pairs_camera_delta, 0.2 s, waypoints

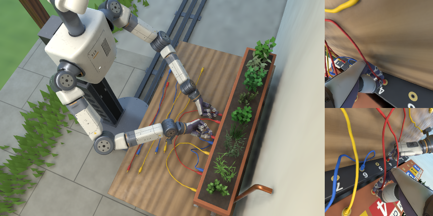R 241 145 1330, 88 45 -14, 37 -49 79, 0, tips 13 42 123, 23 45 123, 6 58 127, -10 43 56, -22 42 50. L 311 25 1482, 96 26 -7, 23 -92 -32, 0, tips 16 -46 123, 25 -59 126, 6 -48 124, -10 -43 56, -22 -42 51. Base. Camera 1422, -10 -42 -90

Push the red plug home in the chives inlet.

R: position x=+13 y=+10 z=-2 rotation rx=-0.1 ry=+0.1 rz=+0.8 grip=+1 thumb thumb_x=+5 thumb_y=+19 thumb_z=-8 index index_x=-3 index_y=-6 index_z=-3 middle middle_x=-1 middle_y=-17 middle_z=-8 ring ring_x=+0 ring_y=+0 ring_z=+0 little little_x=+0 little_y=+0 little_z=+0 | L: position x=+3 y=+3 z=+2 rotation rx=+0.0 ry=+0.0 rz=+0.0 grip=+1 thumb thumb_x=+2 thumb_y=-18 thumb_z=-8 index index_x=-3 index_y=+14 index_z=-5 middle middle_x=-1 middle_y=+8 middle_z=-4 ring ring_x=+0 ring_y=+0 ring_z=+0 little little_x=+1 little_y=+1 little_z=+0 | base forward=+0 left=+0 turn_left=+0.0
